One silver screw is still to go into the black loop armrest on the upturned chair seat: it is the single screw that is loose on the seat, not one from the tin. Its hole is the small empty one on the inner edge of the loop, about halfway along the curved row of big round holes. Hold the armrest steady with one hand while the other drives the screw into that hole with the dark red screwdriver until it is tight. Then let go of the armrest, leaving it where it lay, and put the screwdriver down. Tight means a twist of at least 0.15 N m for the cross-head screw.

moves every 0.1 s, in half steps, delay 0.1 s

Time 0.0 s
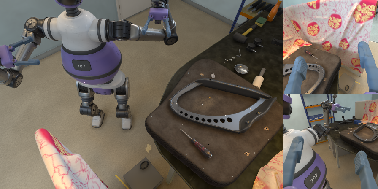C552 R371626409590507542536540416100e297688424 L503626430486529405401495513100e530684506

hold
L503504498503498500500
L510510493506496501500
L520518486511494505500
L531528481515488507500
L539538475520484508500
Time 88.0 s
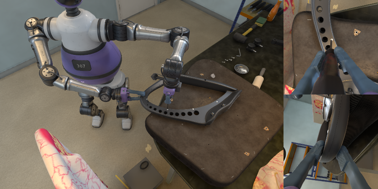C552 R488710404600504495496600501024e358682421 L518684378500600500520500598016e536650454

L503500498500396500500
L503500498500396500500
L502500499500396500500
L503500500500396500500e500496503
L503500500500396500500
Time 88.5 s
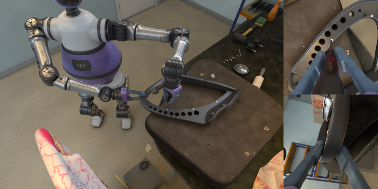C552 R488710404600504495496600501024e358682421 L518684378500600500428500570016e536650453

L503500500500396500500
L501500502500396500500
L501500502500396500500
L501500502500396500500
L501500502500396500500
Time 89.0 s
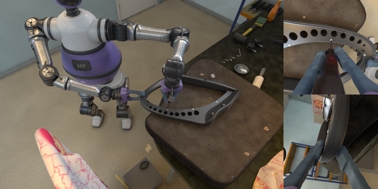C552 R488710404600504495496600501024e358682421 L519684378500600500403500477016e536650454

L501500502500396500500e500496503
L501500502502396499500
L500498503500396500500
L500500503500396500500
L500500503500396500500
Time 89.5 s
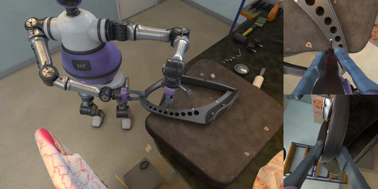C552 R488710404600504495496600501024e358682421 L519684379500600500467500406016e536650454

L498500501500396500500
L498500501500402500500
L500504500500440500500
L500508500500480500500
L500510500
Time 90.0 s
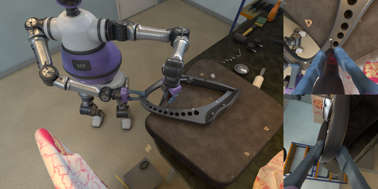C552 R488710404600504495496600501024e358682421 L519684379500600500550500413016e536650455

L500514500
L500516500
hold
hold
hold
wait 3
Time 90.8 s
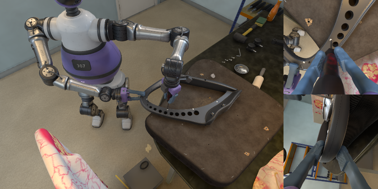C552 R488710404600504495496600501024e359682421 L518685379501600499552499414016e536650455

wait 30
L502506499
L500498500
L501496502
L500496503
hold
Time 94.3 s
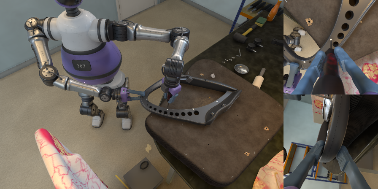C552 R488710404600504495496600501024e358682421 L518684380500600500551500414016e536650455

hold
L502504499
L500508500
L500512500
L500512500
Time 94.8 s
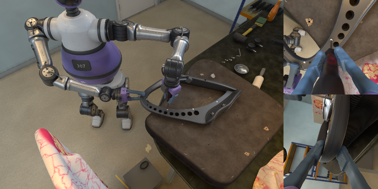C552 R488710404600504495496600501024e358682421 L518685380500600500551500414016e536651455

hold
L502512499
hold
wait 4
L502516499
L502518499
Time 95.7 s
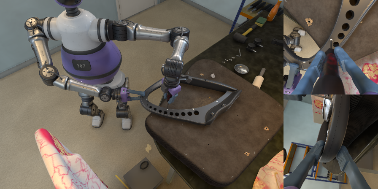C552 R488710404600504495496600501024e358682421 L518685380500600499551499414016e536651455

L502522499
L502526499501504502500
L503526500503530500500
Re497502500 L504526499503560500500e502498506
L504526499503572500500e501496504
L504526499502572499500
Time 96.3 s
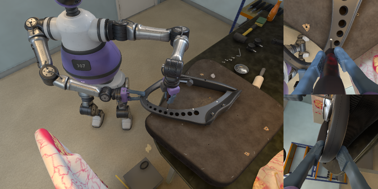C552 R488710404600504495496600501024e359682421 L518685380500600499524499403016e536650455

L504526499502574499500
L506526498503574500500
L506526498503574500500
L505526497502574499500
L505526497502574499500
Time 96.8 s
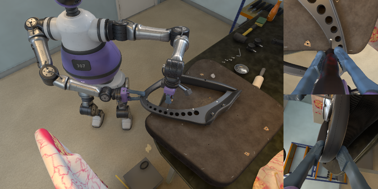C552 R488710404600504494496600501024e359682421 L518685379499600500457499410016e536650455

L505526497502574499500
L505526497502574499500
L503526498502576499500
L503526498500576500500
L503526498500576500500
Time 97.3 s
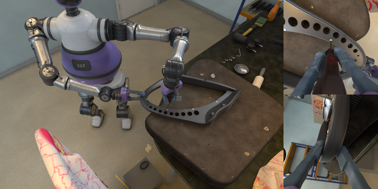C552 R488710404600504494496600501024e359682421 L518685379500600500409500458016e536650454

L503526498502574499500
L502526496502574499500
L503526498502576499500e499496506
L503526498502576499500
L503526498499576498500
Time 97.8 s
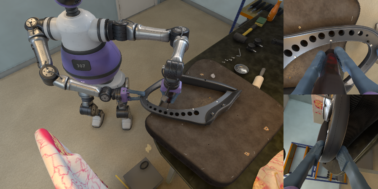C552 R488710404600504494496600501024e359682421 L518685378499600500403499525016e536650454

L503526498499578498500
L503526498502578499500
L503524498502572499500
L503524498499546498500
hold
